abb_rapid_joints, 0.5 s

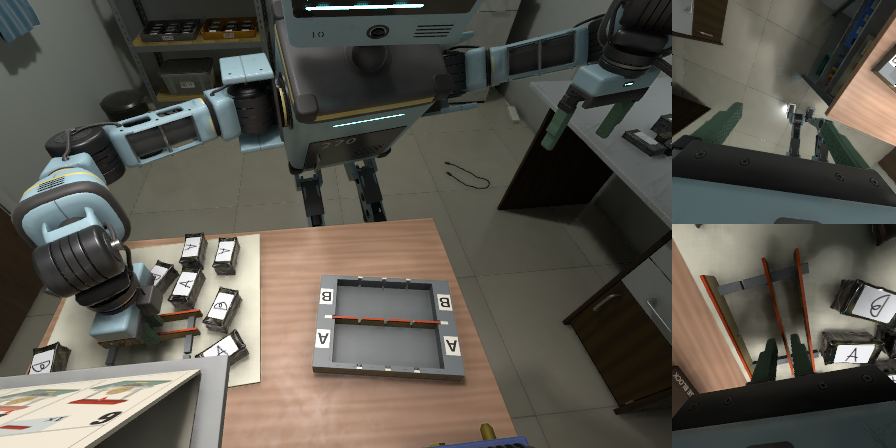R joints 130 76 -85 94 -88 99 -64, 496 -500 50, 0 0 -100, -99 14 0, 20. L joints 160 54 -88 103 -62 113 -125, 449 294 248, 0 0 -100, 0 -100 0, 110. Torso joints 264. Base. Camera 810 -266 595, -63 19 -76, 29 96 0
T_ROB_R: MoveAbsJ [129.9,75.7,-85.0,93.9,-88.3,98.9,-63.7], vmax, fine, tool0;
T_ROB_R: g_MoveTo 19.9;
T_ROB_L: MoveAbsJ [159.9,54.4,-88.3,103.2,-62.2,113.2,-125.0], vmax, fine, tool0;
T_ROB_L: g_MoveTo 110.0;
Set_torso [263.6];
Set_base [0.0,0.0,0.0];

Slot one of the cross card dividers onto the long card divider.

T_ROB_R: MoveAbsJ [127.7,76.1,-85.6,94.5,-89.0,96.2,-63.7], vmax, fine, tool0;
Set_base [-0.1,-0.2,0.0];
